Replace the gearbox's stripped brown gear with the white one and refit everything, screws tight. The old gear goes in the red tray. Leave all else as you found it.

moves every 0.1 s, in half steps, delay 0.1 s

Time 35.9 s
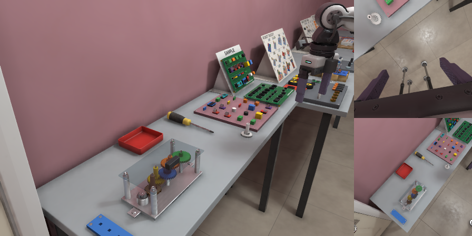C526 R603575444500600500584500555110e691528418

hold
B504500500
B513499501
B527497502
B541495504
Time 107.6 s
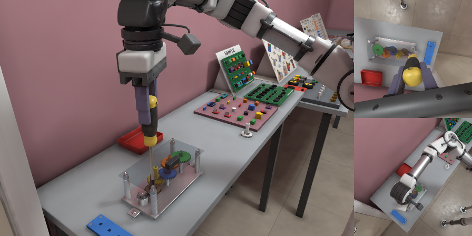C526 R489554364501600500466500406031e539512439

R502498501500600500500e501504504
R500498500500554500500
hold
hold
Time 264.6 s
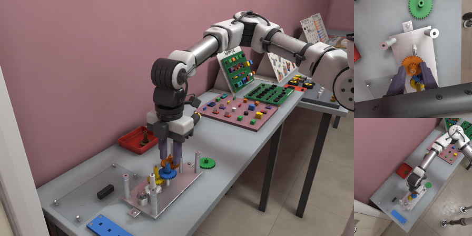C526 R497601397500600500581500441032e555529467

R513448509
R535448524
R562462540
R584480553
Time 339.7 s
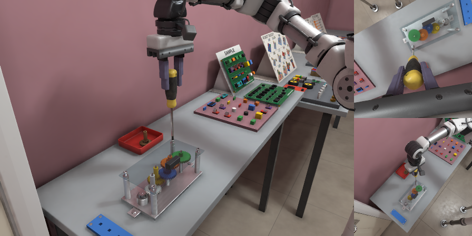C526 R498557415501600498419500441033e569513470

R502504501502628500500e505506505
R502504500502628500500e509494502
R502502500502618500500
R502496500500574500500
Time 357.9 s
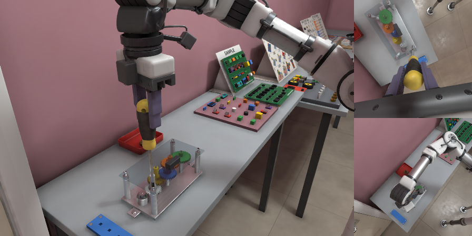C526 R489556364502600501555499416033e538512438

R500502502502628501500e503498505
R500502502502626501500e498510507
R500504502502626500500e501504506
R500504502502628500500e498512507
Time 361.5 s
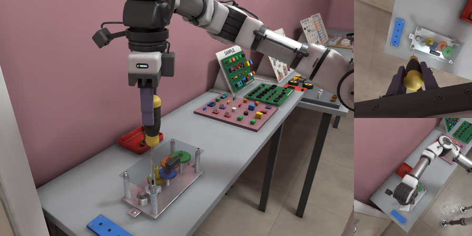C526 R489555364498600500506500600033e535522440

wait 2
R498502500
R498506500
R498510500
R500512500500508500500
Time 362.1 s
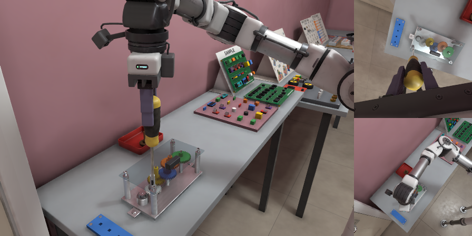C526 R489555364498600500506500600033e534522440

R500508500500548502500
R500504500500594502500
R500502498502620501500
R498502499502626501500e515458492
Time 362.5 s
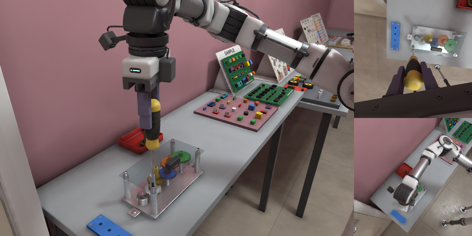C526 R489556364498600500536500593033e535521440

R498502499502628501500
R498502500500628502500
R498502500502628501500e505484497
R498502500502626501500e501494498
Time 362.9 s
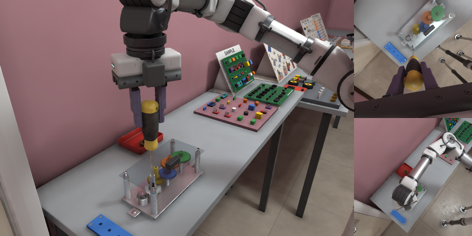C526 R489556364500600502595500532033e538513439

R498502500502626501500e500500498
R499502502502628501500e500500500
R499502502502628501500
R499502502502628501500e500502502
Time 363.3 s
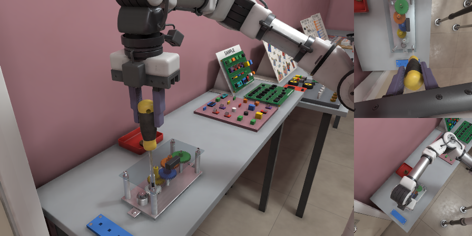C526 R489557364502600502585499448033e538512438

R500502502502628501500e501502504
R500502502502628501500e497512505
R500502502502626501500e503500505
R500502502502626501500e499506504
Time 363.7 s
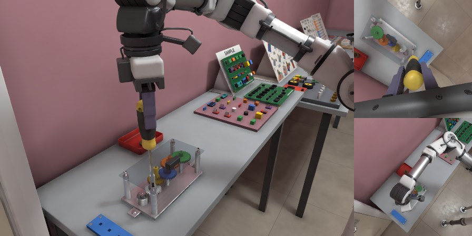C526 R489557365503600500514499401033e538512439

R500502502502628500500e503498505
R500502502502628500500e499506504
R500502502502628500500e505498505
R500502502502628500500e501504506
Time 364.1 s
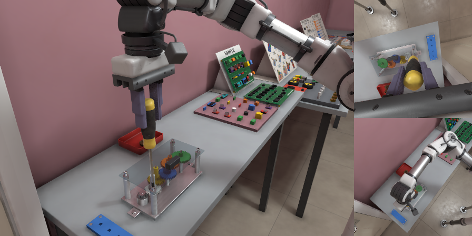C526 R489557365502600498433500426033e539513440

R502502501502628500500
R502502500502618501500e512476499
R502496500502572501500
R500488500502516500500
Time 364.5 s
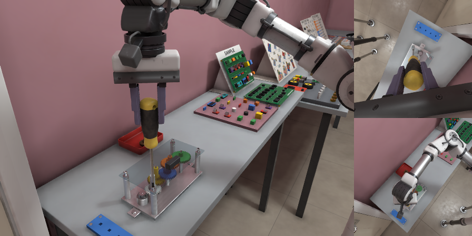C526 R489557365500600497400500502033e540511441

R498486500500450498500
R498490499500402500500
R500498498500378500500
R498500499500374500500
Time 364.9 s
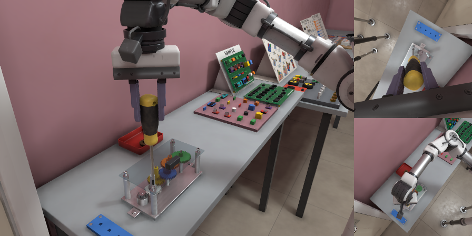C526 R489555365501600498402500481033e539512440

R498500500500374498500
R498500500498374499500
R500500498498374500500
R500500498498374500500
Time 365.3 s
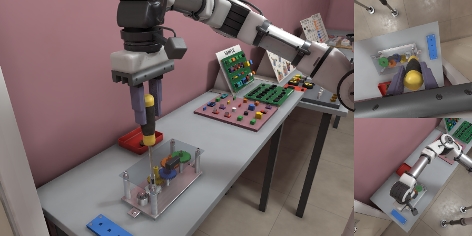C526 R489555365503600499451500413033e536518439

R500500498500374500500e497500495
R500500498500374500500
R501498498500374500500e501492496
R502500500498374499500e502496500
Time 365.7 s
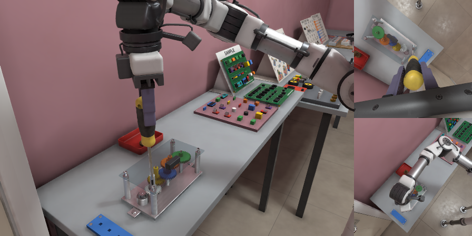C526 R488555365502600501524500403033e534520438

R500498500500374498500
R500500500498374499500e502494501
R501500498498374500500
R502498500498376500500
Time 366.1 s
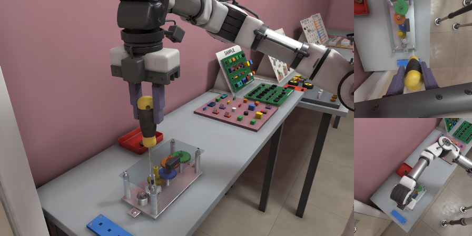C526 R489555364501600502590500456033e534520438

R502500500500374500500e503500503
R500500500500374498500
R500498502500374500500e501502504
R502500500500374498500e504498507
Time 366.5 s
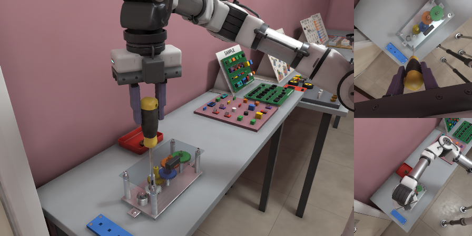C526 R489555364499600502592500540033e534520439

R500500502500374500500
R502500501500382500500e504502507
R500500502500422500500
R500500500500466500500
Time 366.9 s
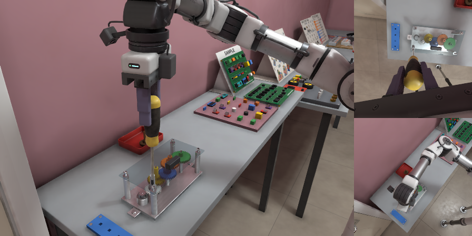C526 R489555364497600500520500598033e535521440

hold
hold
hold
R499502502
R499506502
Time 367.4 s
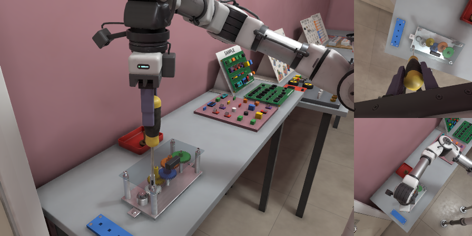C526 R489555364497600500505500600033e535522440

R500510500
R500512500500508500500
R500508498500548500500
R498504500500594500500
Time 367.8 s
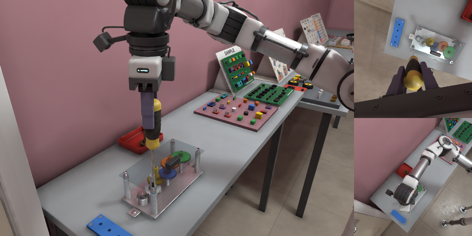C526 R489557364498600500509500600033e535522440

R498502499502622501500
R500502500502628501500
R500502500502628501500
R498502500500628502500
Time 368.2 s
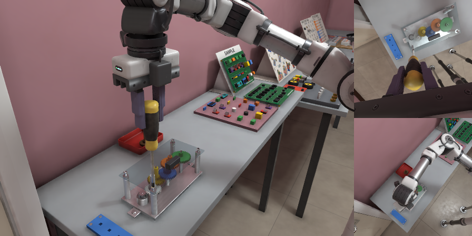C526 R489557364499600502579500561033e536517439

R498502500502626501500e505484495
R498502500502626501500
R498502500502628501500e497502497
R498504500500628502500
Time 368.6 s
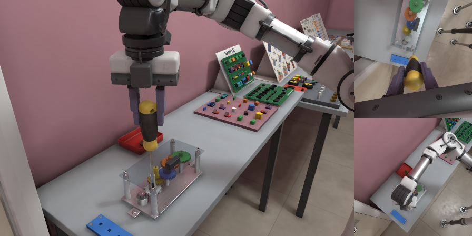C526 R489557364501600502598500479033e538512438

R498502500502628501500e500502500
R499502502502628501500e500502502
R499502502502628501500
R499502502502626501500e501502506
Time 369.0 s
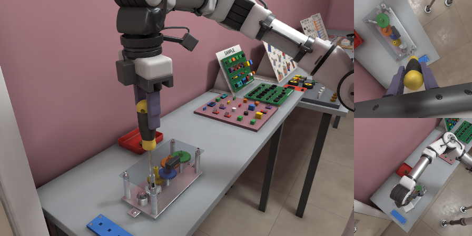C526 R489557364503600501546500411033e538512438

R500502502502626501500e501502506
R500502502502628501500e498512507
R500502502502628501500
R500502502502628501500e502506508
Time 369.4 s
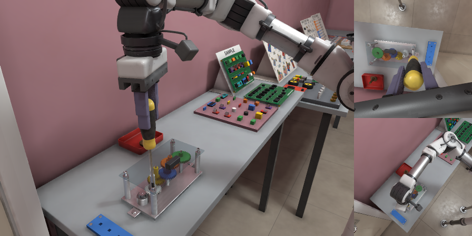C526 R489557365502600499461500408033e538513439

R500502502502628500500e500508508
R500502502502628500500e498510507
R500502502502628500500
R502502501502618501500
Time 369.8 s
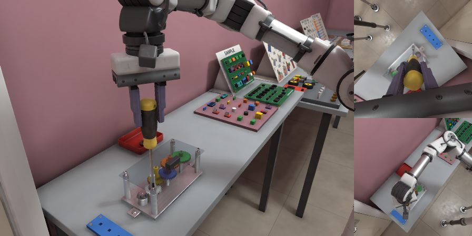C526 R489557365501600497404500472033e539513441

R502496500502572501500
R500488500502514500500
R498486500502450500500e489518497
R498490500500404500500
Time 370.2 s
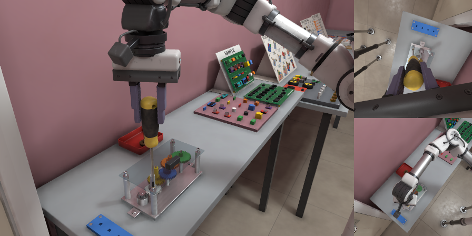C526 R489555365500600498400500509033e541509440

R500498498498378500500
R498500499498374499500
R498500499500374498500e486524493
R500500498500374500500
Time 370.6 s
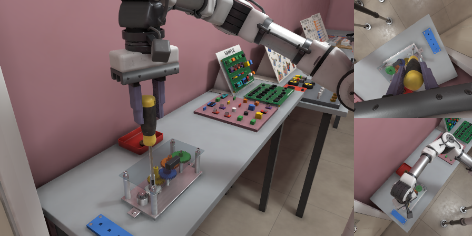C526 R489555365502600498425500433033e537516440

R500500498500374500500
R500500500498374500500
R500498500498374500500e493510496
R500500500500374500500e497500497
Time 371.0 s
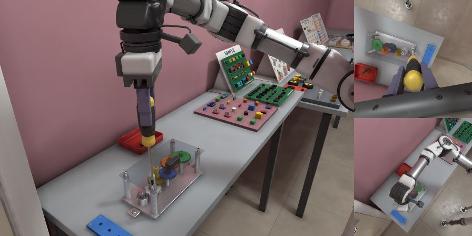C526 R489555365502600500503500400033e535520439

R501498498500374500500
R501500498500374498500e501494498
R500500498498374499500
R500498500500374500500e504492501
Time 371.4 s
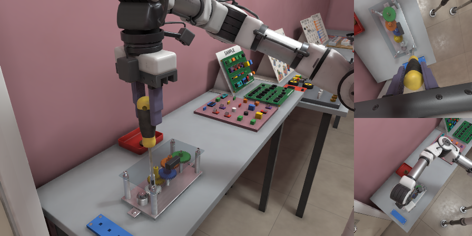C526 R489555364502600502578500437033e534521438

R502500500498374500500e502496501
R502500500500374500500
R500500500500374498500e500500502
R500500500500374498500e501500504
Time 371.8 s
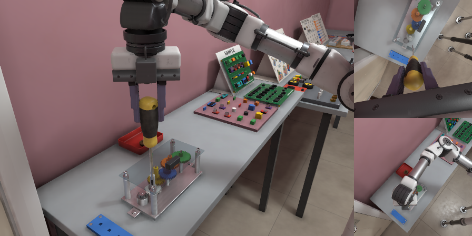C526 R489555364499600502600500508033e534520438

R500498500500374498500
R502500501498374499500e504502507
R500500502500374498500
R500500502500382500500
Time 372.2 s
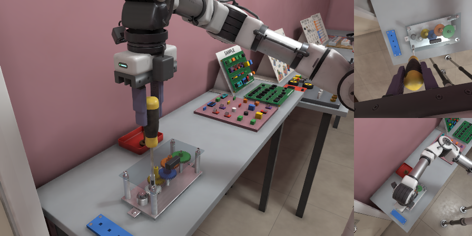C526 R489555364498600501549500587033e534521439

R502500500500422500500
R500500500
R500498500500494500500
hold
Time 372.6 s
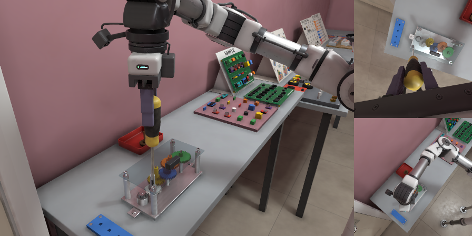C526 R489555364498600500506500600033e534523440

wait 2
R500504500
R500508500
R500510500
R500510500500508500500
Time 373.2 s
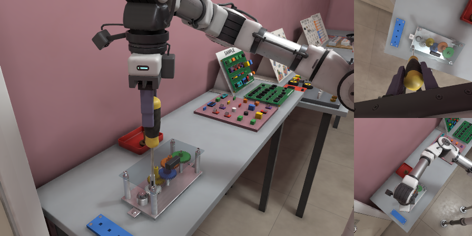C526 R489555364498600500505500600033e534524440

R500508500500548500500
R500504500500594502500
R498502500500622502500
R498502499502628501500
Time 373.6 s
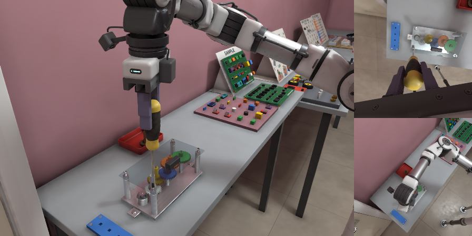C526 R489557364498600501525500597033e535522440

R498502499502628500500
R498502500502626501500e515460494
R500502500500626502500
R498502500500628502500e510478498
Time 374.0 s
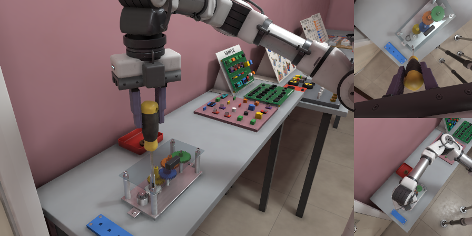C526 R489557364500600502594499533033e537515439

R498502500502628501500e501494498
R498502500502628501500e500498498
R499502502502628501500e498502499
R499502502502628501500e500500502
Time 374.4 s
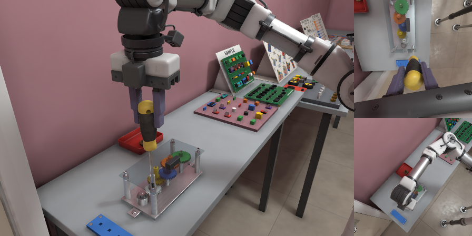C526 R489557364502600502585500448033e538512438

R499502502502626501500e499506504
R500502502502626501500
R500502502502628501500e501504506
R500502502502628501500
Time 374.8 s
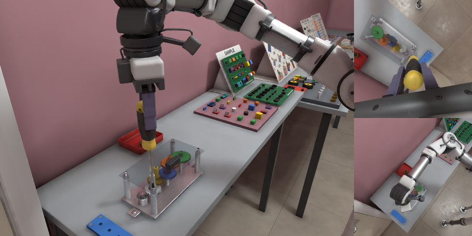C526 R489557364503600500526500403033e538512439

R499502502502628500500e500510506
R500502502502628500500e502508508
R500502502502628501500e498514509
R500502502502628501500
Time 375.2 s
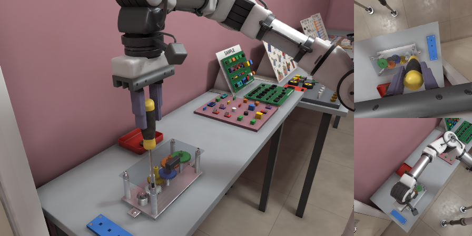C526 R489557365502600498433500426033e539513440

R500502502502628500500e503500505
R500502502502618500500
R500494500502572500500e502496500
R500488500502514500500
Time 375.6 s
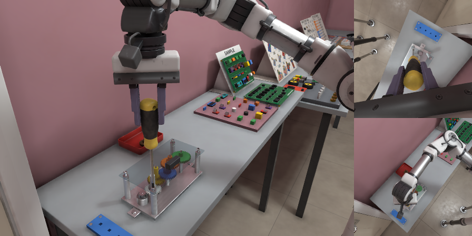C526 R489557365500600497400500502033e540512441

R500486498502448501500
R500492498500404500500
R500498498498380500500
R498500500498374499500
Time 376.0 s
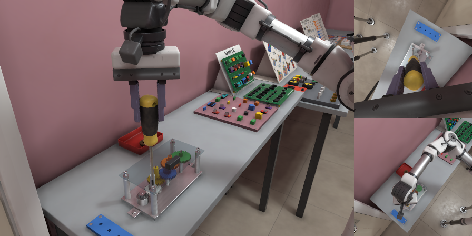C526 R489555365501600498402500481033e538514440

R500500500500374500500
R500500500500374500500
R500500498500374500500
R498500500500374498500e496502493
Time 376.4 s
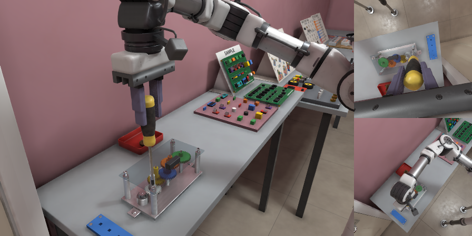C526 R489555365502600499451500413033e535520440

R500498498500374498500
R500498498498374500500e499498496
R501500498498374500500e502494500
R500500500498374500500
